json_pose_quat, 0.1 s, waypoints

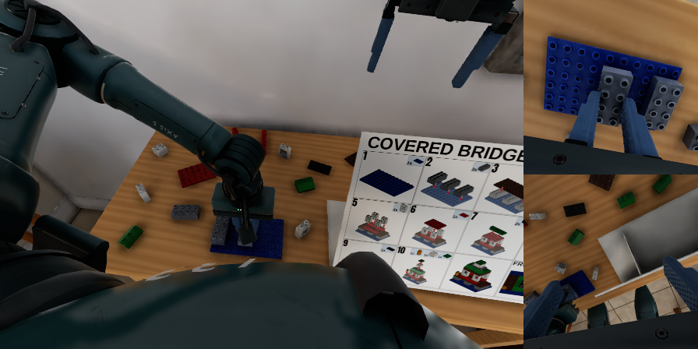R 508 -56 345, 0 1 -100, 0 -100 -1, 110. L 313 149 50, 0 0 -100, -27 96 0, 24. Base. Head 22 50. Camera 101 29 517, 59 24 -77, 37 -93 0
{"right": {"position": [0.508, -0.056, 0.345], "rotation": [0.003, -1.000, 0.000, -0.001], "gripper": 0.110}, "left": {"position": [0.313, 0.149, 0.050], "rotation": [0.001, -0.138, 0.990, 0.002], "gripper": 0.024}, "base": [0.000, 0.000, 0.000], "head": [0.380, 0.878]}

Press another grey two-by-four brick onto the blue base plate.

{"right": {"position": [0.507, -0.057, 0.346], "rotation": [0.000, -1.000, 0.000, 0.000]}, "left": {"position": [0.314, 0.149, 0.051], "rotation": [0.002, -0.140, 0.990, 0.001], "gripper": 0.000}, "head": [0.379, 0.878]}
